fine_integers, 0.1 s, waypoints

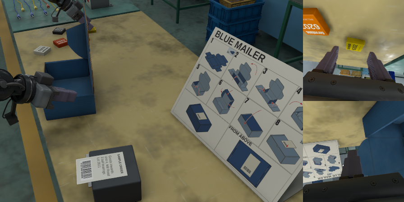R 684 -127 997, 57 60 -56, -72 69 0, 0. L 572 601 890, 61 21 -77, -33 94 -1, 68. Base. Camera 928 -792 1489, -3 80 -60, 100 4 0
68412,-12708,99661,-8642,20215,4617,0,57233,60146,89012,-4095,24134,1420,6763,0,0,0

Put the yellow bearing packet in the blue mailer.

68396,-12677,99644,-8519,20268,4568,0,57793,60391,87027,-4259,24087,1507,6763,15,-19,2
